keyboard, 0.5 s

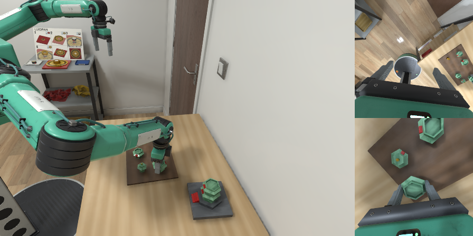R -29 661 586, -1 100 0, 20 1 98, 57. L -385 339 1101, 0 100 0, 79 0 -61, 110. Base. Camera 706, 4 57 82, 100 -7 0

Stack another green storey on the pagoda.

R> d15 r49 s8 e11 x10
